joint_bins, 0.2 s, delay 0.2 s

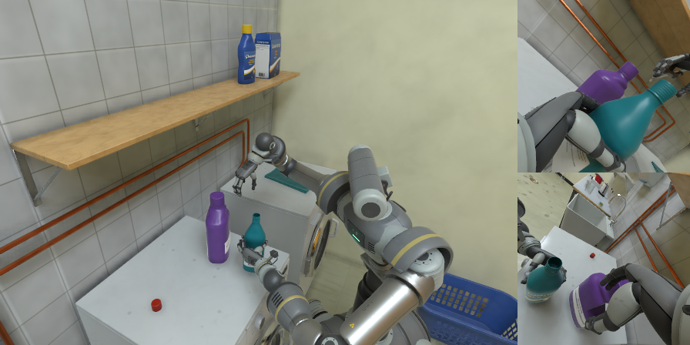R joints 54 78 8 125 93 -97 20, 482 -342 305, -1 -1 -100, 95 30 -2, 55, tips 13 6 105, 20 73 105, 5 73 105, -8 34 56, -18 33 50. L joints 90 18 -98 105 -67 -12 -135, 488 -230 149, -47 -88 -1, -88 47 0, 77, tips 9 9 103, 17 -82 106, 3 -79 106, -10 -80 102, -23 -80 90. Torso joints 190. Camera 788 597 910, -31 -83 -47, -94 34 3

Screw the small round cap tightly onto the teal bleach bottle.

161 96 93 127 105 113 146 175 128 128 128 128 128 128 128 128 128 128 128 128 128 128 128 122 145 137 139 117 138 134 198 128 128 128 128 128 128 128 128 128 128 129 128 128 128 128 128
